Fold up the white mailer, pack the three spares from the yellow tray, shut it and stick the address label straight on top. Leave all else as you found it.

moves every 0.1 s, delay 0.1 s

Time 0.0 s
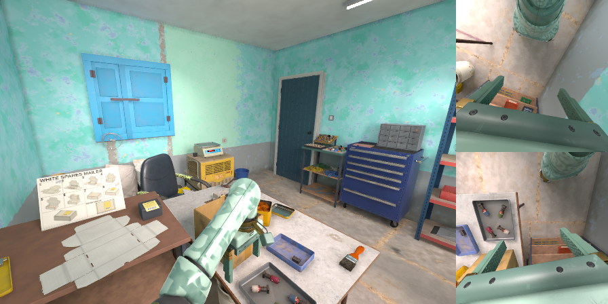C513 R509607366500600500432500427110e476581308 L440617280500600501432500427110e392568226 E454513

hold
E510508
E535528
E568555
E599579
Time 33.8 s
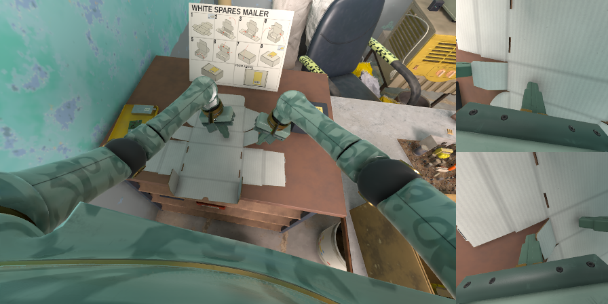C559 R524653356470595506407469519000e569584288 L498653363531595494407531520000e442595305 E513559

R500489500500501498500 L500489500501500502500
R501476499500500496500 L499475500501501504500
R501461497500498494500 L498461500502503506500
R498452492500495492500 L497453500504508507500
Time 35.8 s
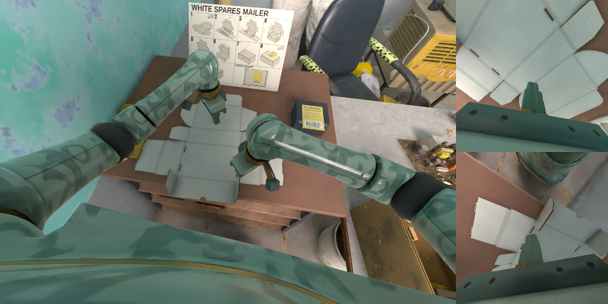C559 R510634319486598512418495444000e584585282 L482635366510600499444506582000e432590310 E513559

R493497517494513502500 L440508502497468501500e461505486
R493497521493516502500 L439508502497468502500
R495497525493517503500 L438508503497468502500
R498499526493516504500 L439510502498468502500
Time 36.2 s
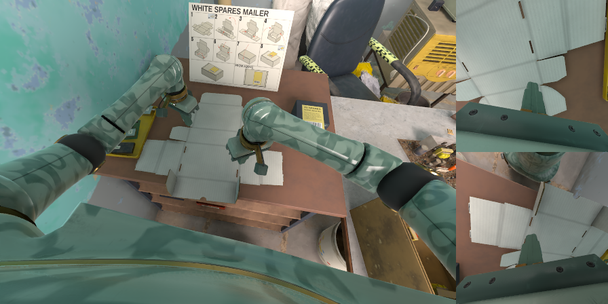C559 R508633328484599505407487465000e578583287 L455639366509600499411508546000e415591304 E513559

R503501526495515504500 L444516502498470501500
R507502525496513503500 L453524502498474500500
R511504524497511503500 L474533501498485499500
R514506523498510503500 L496535500499495498500
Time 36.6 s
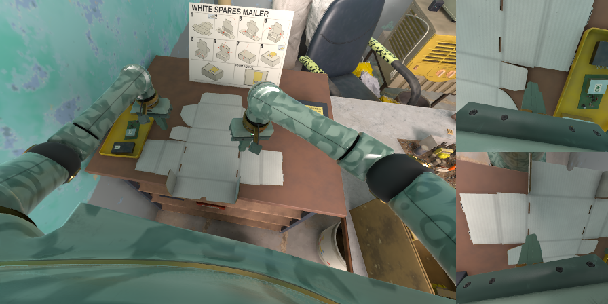C559 R510634339480598501403480485000e574581289 L436649367509600499401509511000e408592299 E513559

R515507523499510503500 L512524498
R515506523499509503500 L519508497501501499500
R515506522499509503500 L527501498
R515506522499509503500 L532501499500501498500
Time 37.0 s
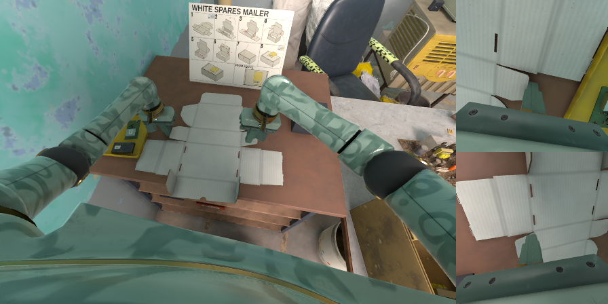C559 R516637350476597502403476499000e573580290 L442655367510599499401510510000e413594299 E513559

R515505520499508502500 L537501500
R512504517500506502500 L537501499500500497500
R507503512500504501500 L534501499
R505502507500503500500 L527501500500501498500
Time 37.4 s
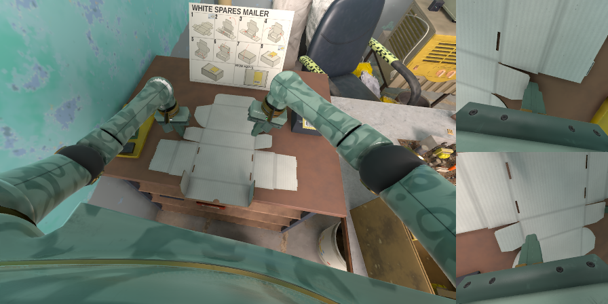C559 R521639357473596503404473509000e570578292 L456655367513599499401513510000e420595301 E513559

L516501500
L508501500
R500500500
L502501500500500499500
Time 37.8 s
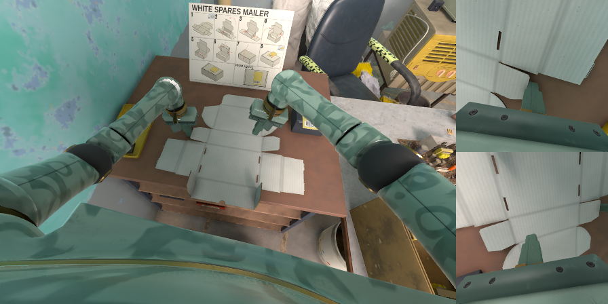C559 R522640358473596503404473510000e569578292 L460655367513599499401513511000e422596302 E513559

R501501500
R501509497500502500500
R502519494500504500500
R502528492500504500500
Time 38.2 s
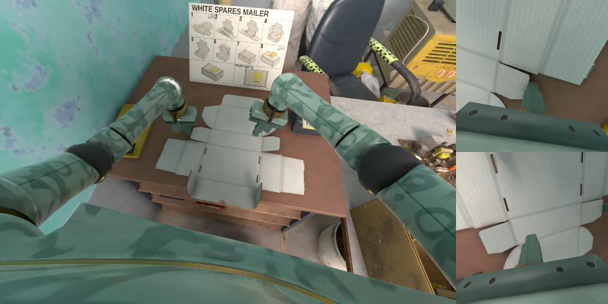C559 R522644357473596504405473513000e570580291 L460655367513599499401513510000e422596302 E513559

R503531492500505500500 L501501500500501498500
R502525495 L500500500499504494500
R501516498 L499499500499507491500
R500506500 L501496500499506491500
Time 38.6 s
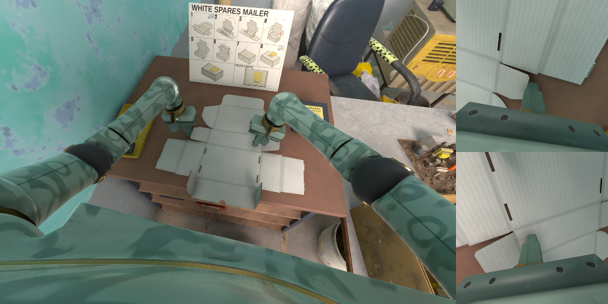C559 R522654355473596505405473517000e568584288 L460655367521598497403521516000e421595302 E513559

R500503499 L504493500499502492500
L507488499498500493500
L512484498498500493500
L519480496499500495500
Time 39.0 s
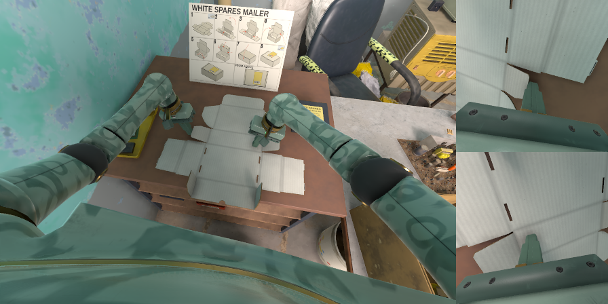C559 R523654355474596505405473517000e568584288 L463650366531595495407532517000e420595302 E513559

L527479494500501497500e508502500
L533486493
L536495493
L536505493
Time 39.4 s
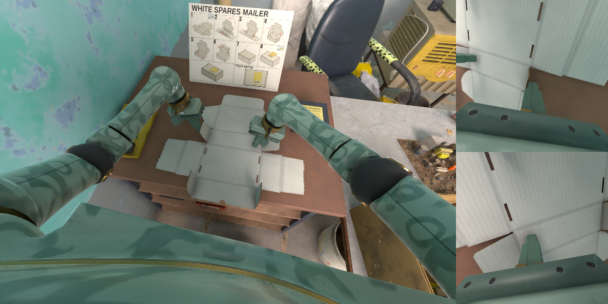C559 R523654355473596505405473517000e568584288 L476645364533594494408534518000e425596302 E513559

L534513493500500501500
L531519493500500502500
L527520494500500502500
L516513497
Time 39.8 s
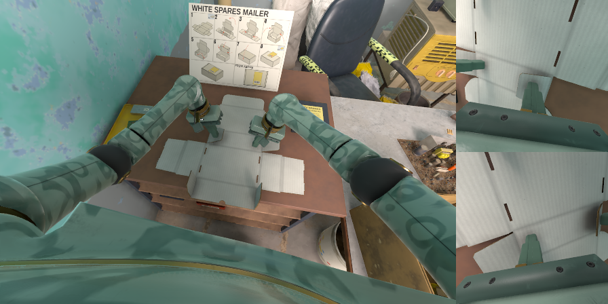C559 R523654355473596505405473517000e568584288 L489652361531595494407532517000e434598303 E513559

L505505499
hold
hold
R507494497499500499500 L500501500
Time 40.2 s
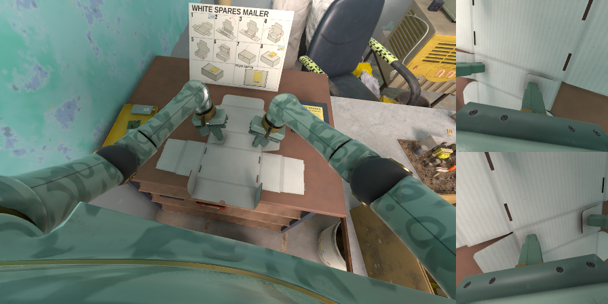C559 R523654355474596505405473517000e568584288 L491653361531595494407531518000e436598302 E513559

R517484494499500497500 L500502500
R533477492499500494500
R547477490498500492500
R555485489498500492500
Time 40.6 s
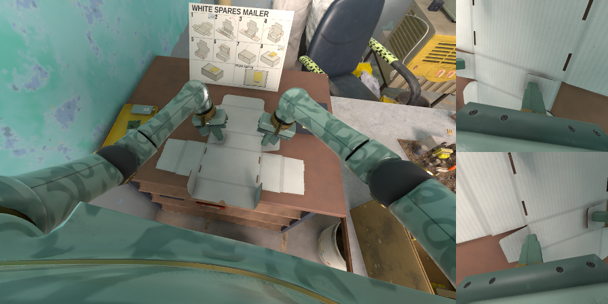C559 R536646351482598504403481518000e581583286 L491653361531595494407532518000e436598302 E513559

R553497489498500494500
R535517493499500500500
R513531497500500505500
R496526500501500508500
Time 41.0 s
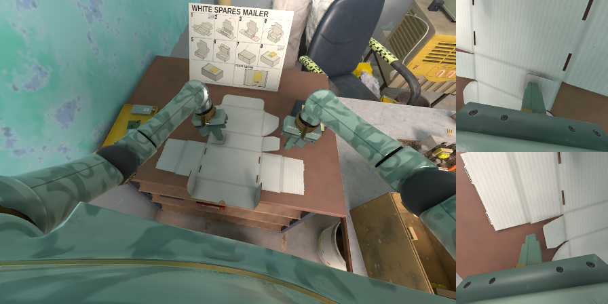C559 R551652348483598503403482518000e588585281 L491653361531595494407531518000e435598302 E513559

R487510503502500509500
R485492503503500509500
R484480503502500508500
R481476504501500506500
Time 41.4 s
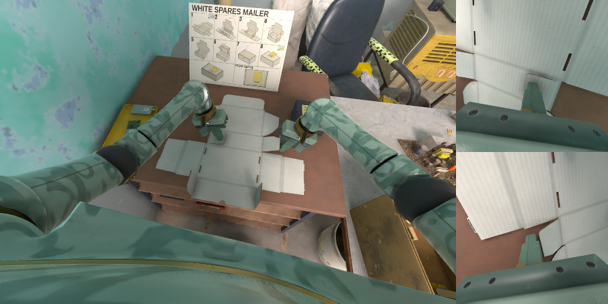C559 R545651350470595506406469517000e588586280 L491653361531595494407531518000e436598303 E513559

R475478506501500504500
R467485507
R463495507
R464506507500500499500
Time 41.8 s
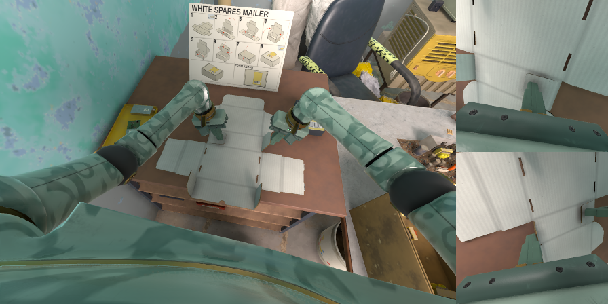C559 R532644352467594506408466517000e582585284 L491653361531595494407531518000e436598303 E513559

R467514507499500498500
R470519506499500498500
R473520505500500498500
R484514502
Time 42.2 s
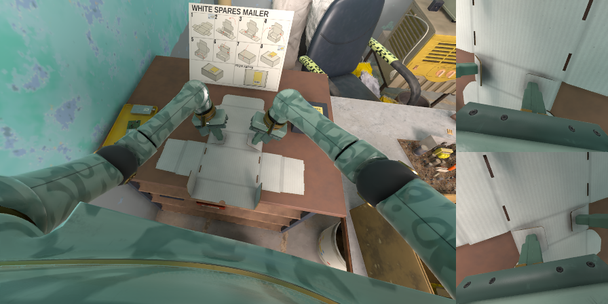C559 R519652355469595505407469517000e567584288 L491653361531595494407531518000e436598302 E513559

R495504501 L500500500
R500490500500500498500 L500490500501500502500
R501477500500500496500 L500476500501500504500
R500461497500499494500 L498459500502503506500
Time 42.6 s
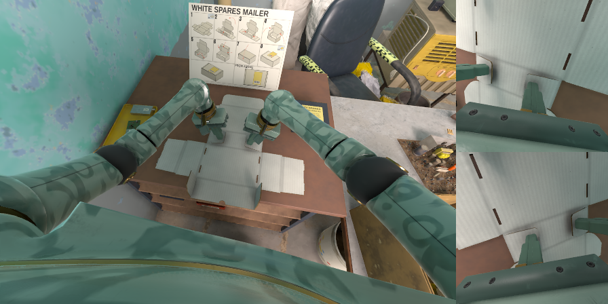C559 R517648354473596505406472517000e567583289 L491648361528596495406529518000e435597303 E513559

R499453491500495493500e516484508 L496453500503509508500
R493465475503485492500 L495465501506523507500
R488484458506475493500 L494484503507536505500
R484496449508469495500 L492495503508543504500
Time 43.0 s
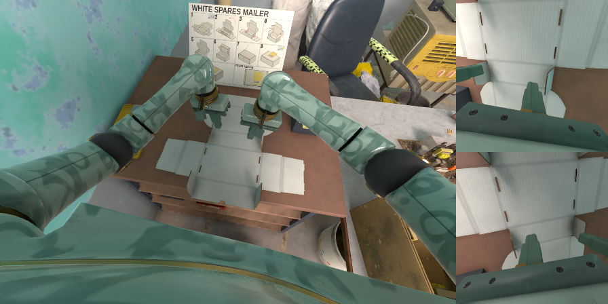C559 R515634344482598506402482496000e575581289 L489634361517598496414517549000e434592308 E513559

R483500447508467495500 L492499503508544503500e501498503
R482502447508468495500 L493500503507538503500
R483502449508469495500 L495500502505530502500
R487501460506476496500 L497500501503517501500
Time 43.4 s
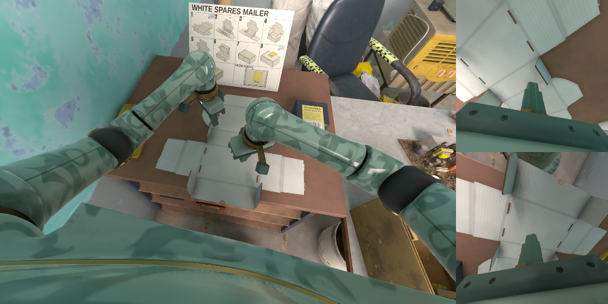C559 R507634322485598512414493450000e581585283 L486634363511599498454507589000e433591309 E513559

R491501473503484498500
R496501486501491499500
hold
hold
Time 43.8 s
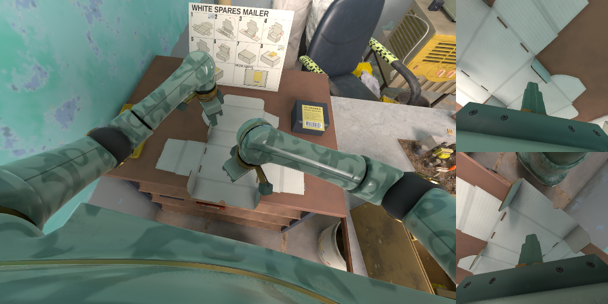C559 R505634315485598513423497437000e581587282 L485634363511599499459506591000e433591309 E513559

hold
R493503495502494496540 L497501502501512501540
R486507489505486492500 L492502504502526502540
R478511482508477487500 L488505506504536503540
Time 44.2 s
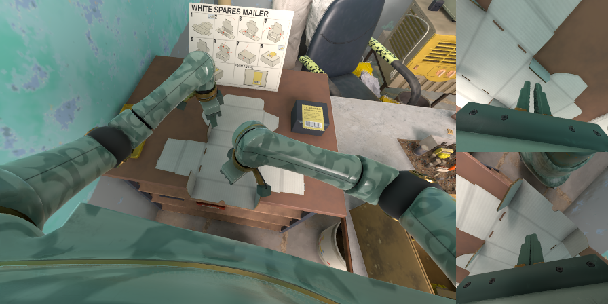C559 R502636313489598515429503429031e578587284 L484634364509600498476504597040e433590310 E513559

R470515476510469483500 L487511507504540503540
R467519474511466481500 L488528506503528502500
R469523477511468482500 L492543503502513502500
R480528487509479488500 L496542500
